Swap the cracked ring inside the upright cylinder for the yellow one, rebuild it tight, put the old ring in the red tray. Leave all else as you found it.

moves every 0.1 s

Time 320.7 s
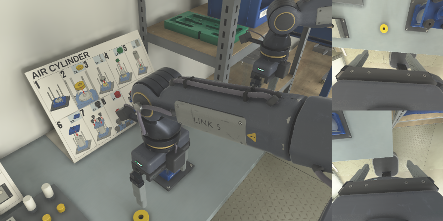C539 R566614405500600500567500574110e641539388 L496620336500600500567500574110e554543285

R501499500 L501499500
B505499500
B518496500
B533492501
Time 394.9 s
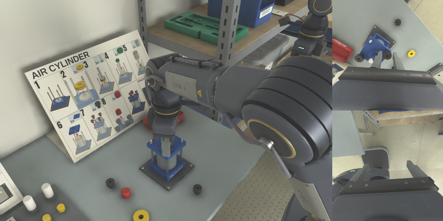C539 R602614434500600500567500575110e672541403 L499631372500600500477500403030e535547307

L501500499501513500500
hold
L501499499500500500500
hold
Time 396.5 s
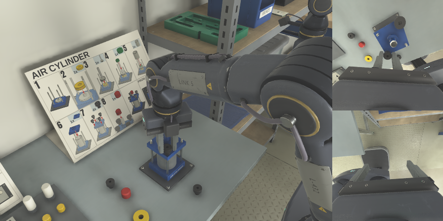C539 R602614434500600500567500575110e672541403 L499631372500600500592500539024e541544312

L501499499500438499500
L501499499500438499500
L501499499500439499500
L501499499501439500500
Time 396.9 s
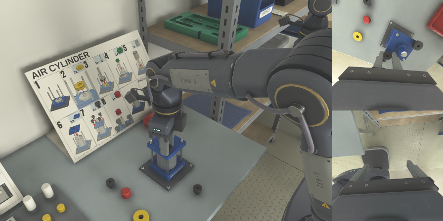C539 R602614434500600500567500575110e672541403 L499631372500600500527500596024e544543315

L501499499501439500500
L501499499501438500500
L501499499501438499500
L501499499501438499500
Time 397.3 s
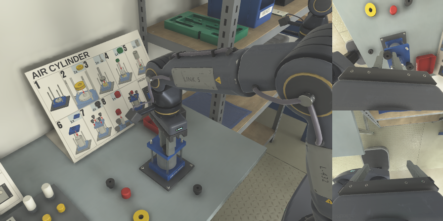C539 R602614434500600500567500575110e672541403 L499631372500600500441500581024e546542318

L501499499500438500500
L501499499500439500500
L501499499500443500514e511498512
L501499499500463500506
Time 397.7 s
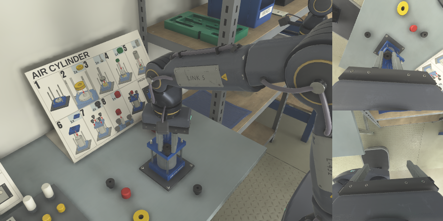C539 R602614434500600500567500575110e672541403 L499631372500600500401500511024e550541321

L501499499500485500500
hold
L500499499500505500500
L500499500500526500500
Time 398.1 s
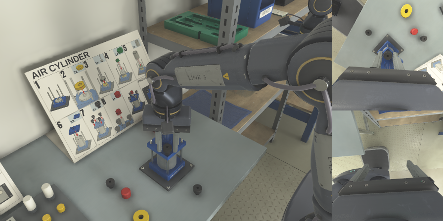C539 R602614434500600500567500575110e672541403 L499631372500600500401500512030e551541322

L500499499500548500500
L501499499500558500500
L501500499500560501500
L501500500500561501500
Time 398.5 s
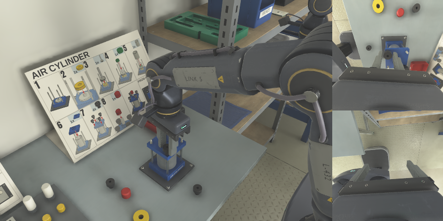C539 R602614434500600500567500575110e672541403 L499631372500600500443500582030e548541319

L501499499500562500500
L500499499500562500500
L500499499500561500500
L501500500500561500500
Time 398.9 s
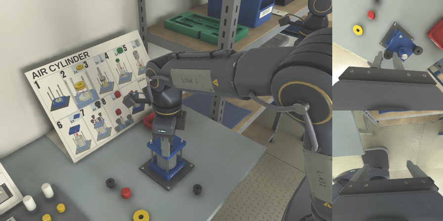C539 R602614434500600500567500575110e672541403 L499631372500600500529500596030e545542315

L501500500500560500500
L501499499500562500500
L500499499500563500500
L500499499500562501500
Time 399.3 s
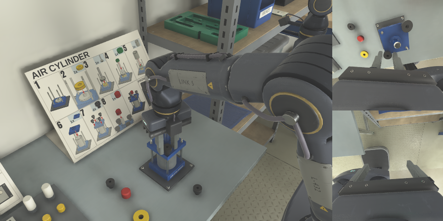C539 R602614434500600500567500575110e672541403 L499631372500600500593500537030e542543313

L501500499500562501500
L501499499500561500500
L501499500500561500500
L501500500500561500500
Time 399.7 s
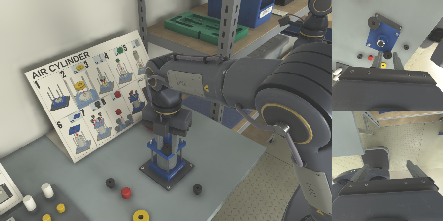C539 R602614434500600500567500575110e672541403 L499631372500600500587500450030e539545310

L501500499500562500500
L500499499500561500500
L500499499500562500500
L501500499500562501500
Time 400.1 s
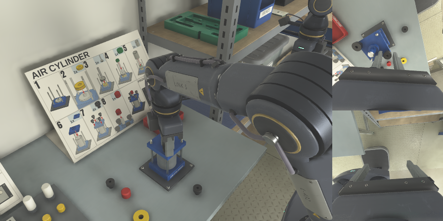C539 R602614434500600500567500575110e672541403 L499631372500600500516500401030e536546308

L501500500501557500470
L501499500501536500500
L500499499500513500500
hold
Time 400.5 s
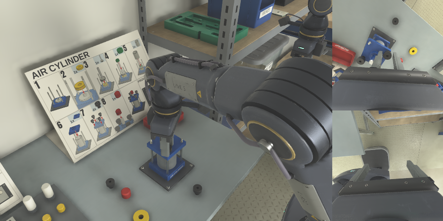C539 R602614434500600500567500575110e672541403 L499631372500600500472500404026e535547307

hold
L501500499
hold
hold
L501500499500475500500
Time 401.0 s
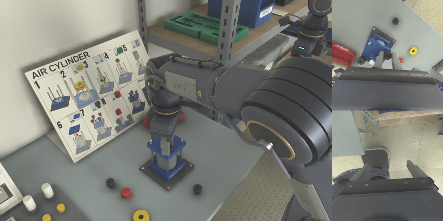C539 R602614434500600500567500575110e672541403 L499631372500600500476500403023e535547307

L501500499500450500500
L501500499500440500500
L501500499500440500500
L501500499500439500500
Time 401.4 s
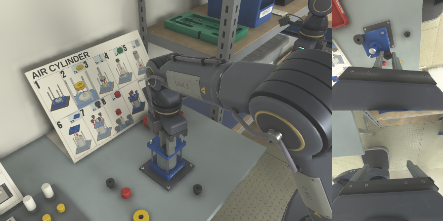C539 R602614434500600500567500575110e672541403 L499631372500600500558500419023e537546309

L501500499500438500500
L501500499500438500500
L501499499500439500500
L501499499500438500500
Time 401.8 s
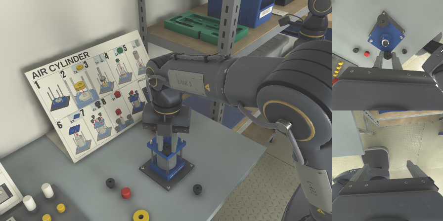C539 R602614434500600500567500575110e672541403 L499631372500600500600500495023e540544311

L501499499500439500500
L501499499500438500500
L501499499500438500500
L501499499500438500500
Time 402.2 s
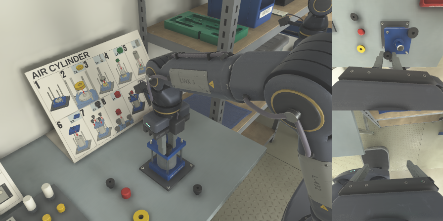C539 R602614434500600500567500575110e672541403 L499631372500600500566500575023e542543313

L501499499501439500500
L501499499501438500500
L501499499500439499500
L501499499501439499500
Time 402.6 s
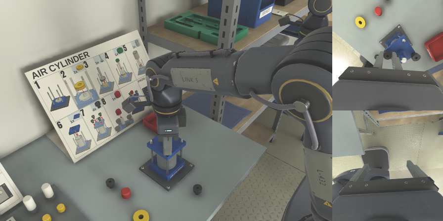C539 R602614434500600500567500575110e672541403 L499631372500600500482500598023e545542316

L501499499501438500500
L501499499500439500500
L501499499500439500500
L501498499500438500500
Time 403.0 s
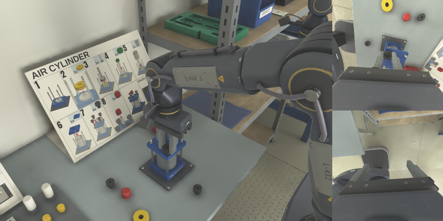C539 R602614434500600500567500575110e672541403 L499631372500600500412500548023e548541319

L501497499500442500500
L501497500500462500500
hold
hold
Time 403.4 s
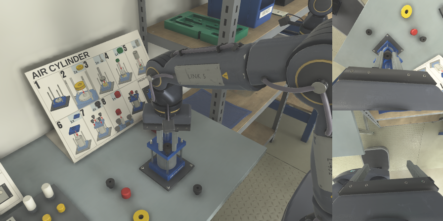C539 R602614434500600500567500575110e672541403 L499630372500600500400500506023e550541321

hold
L500491499
L501482498500501500500
L502480494500509500500
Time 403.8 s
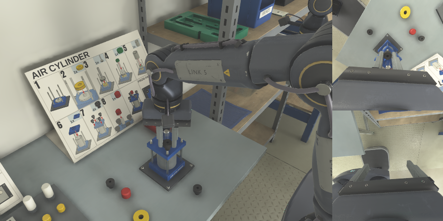C539 R602614434500600500567500575110e672541403 L499626372500600500400500508023e551540320

L503485489500520500500
L505497481500533500500
L507509476500544500500
L507518475500551500500
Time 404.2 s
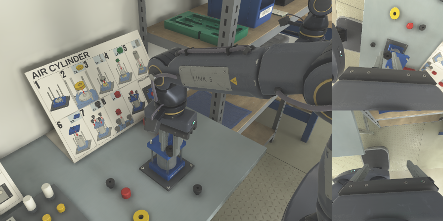C539 R602614434500600500567500575110e672541403 L501626364500600500418500557023e552539312

L506522477500553500500
L506526478500555500500
L506527479500555500500
L506527480500555500500
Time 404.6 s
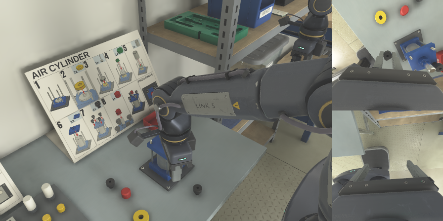C539 R602614434500600500567500575110e672541403 L503637355500600500483500599023e550540305

L506526480500555500500
L506527479500556500500
L506528481500552501500
L505531486500539501500
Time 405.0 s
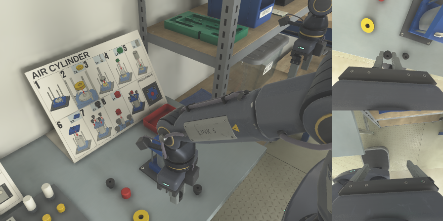C539 R602614434500600500567500575110e672541403 L505650347500600500557500582023e548541303

L503531492500522500500
L501523497500509500500
L501516498
L501508499
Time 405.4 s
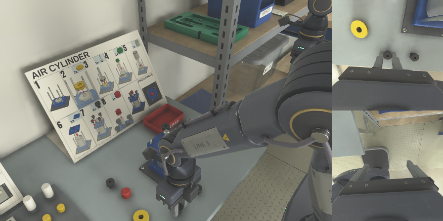C539 R602614434500600500567500575110e672541403 L506659345500600500567500574023e543543307

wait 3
L501500500500500500515
L501500500500500500513
hold
hold
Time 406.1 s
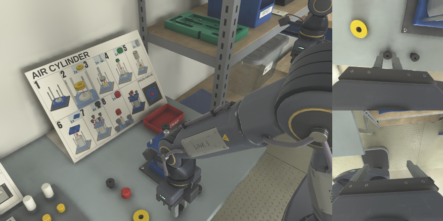C539 R602614434500600500567500575110e672541403 L506659345500600500567500574027e543543307

hold
hold
hold
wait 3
L500490500500502500500
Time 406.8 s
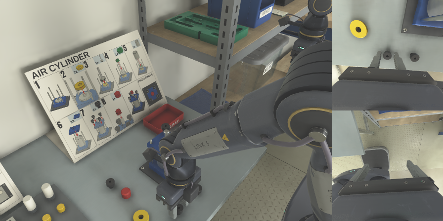C539 R602614434500600500567500575110e672541403 L506659346500600500567500574036e543543308

L500478502500508500500
L499467509500524500500
L498461516500541500494
L497459520500552500500
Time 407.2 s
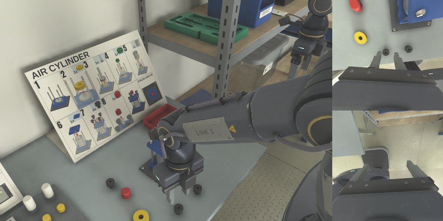C539 R602614434500600500567500575110e672541403 L505647349500600500588500548036e546541302

L497459521500557500500
L496461523500558500500
L496462526500559500500
L496467530500559500500
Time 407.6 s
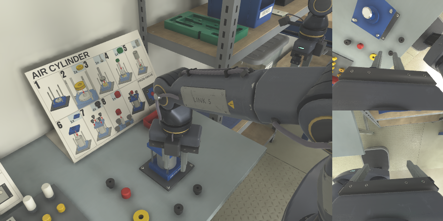C539 R602614434500600500567500575110e672541403 L503630359500600500594500467030e547541302

L495472534500559500500e491503518
L493480538500559500500
L493487541501559500500
L493494542501558500500
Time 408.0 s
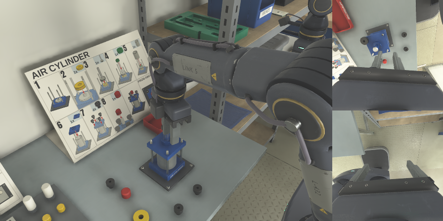C539 R602614434500600500567500575110e672541403 L501621375500600500536500407030e541544311

L493498542500555501500
L494502537500548501500
L496506528501537500500
L498514516501522500500
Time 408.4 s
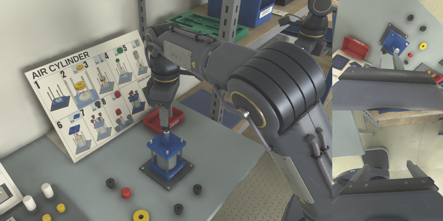C539 R602614434500600500567500575110e672541403 L498622391500600500468500405030e533550322

L499521507501510500500
L500522501
L500519500500501500470
L501510499500500501500
